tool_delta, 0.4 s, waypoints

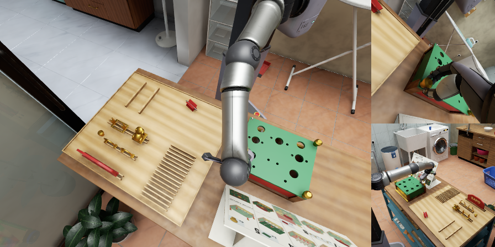R 162 634 197, 0 100 0, 66 0 75, 17, tips 12 22 104, 20 54 105, 5 49 104, -9 35 48. Base. Camera 748, -2 88 48, 100 3 0

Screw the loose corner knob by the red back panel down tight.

R500499499499500551485t502509498i499495499m500496498r500500500 B500500500
